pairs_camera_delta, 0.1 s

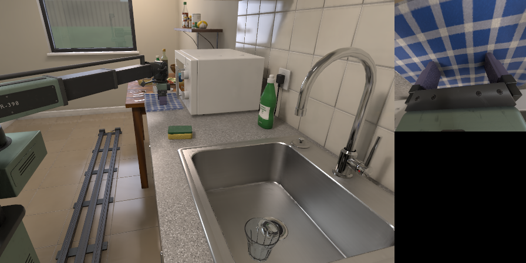R -201 -180 1312, -1 91 42, -23 -41 88, 94. Base. Camera 1314, 0 -91 -42

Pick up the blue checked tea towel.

position x=+0 y=+1 z=+0 grip=-18 | base forward=+0 left=+0 turn_left=+0.0
